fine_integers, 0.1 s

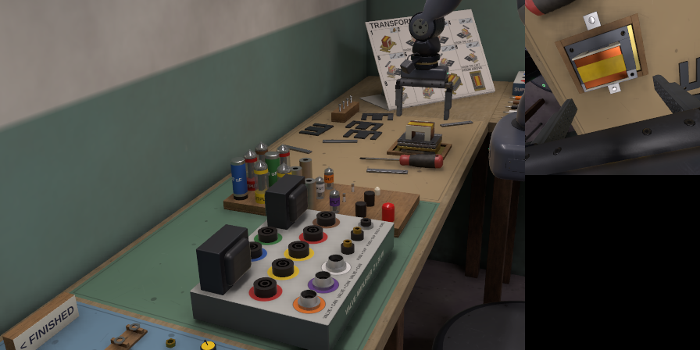R 361 -54 892, 1 0 -100, 100 0 1, 110. Base. Camera 28 1426 1329, 45 -81 -37, -89 -46 -7
36148,-5356,89154,22154,22188,148,11000,0,0,0

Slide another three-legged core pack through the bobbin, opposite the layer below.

38386,-5752,91744,22158,22204,155,11000,-3,5,0
